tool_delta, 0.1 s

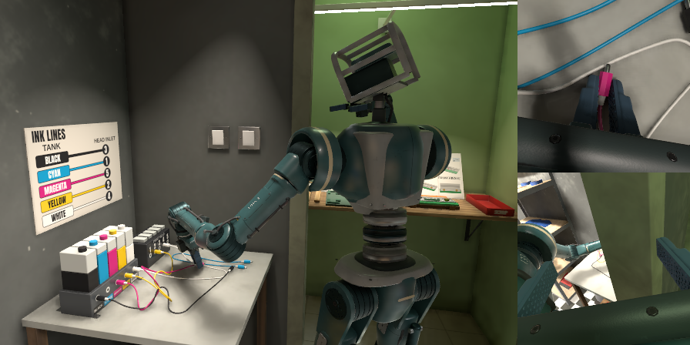R 323 7 1389, -89 14 -44, -45 0 90, 110. L -211 548 1179, 24 95 19, 57 2 -82, 13. Base. Camera 570, 0 18 98, 100 -1 0

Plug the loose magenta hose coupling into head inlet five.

R500499500 L511500468510484500488 B500500500
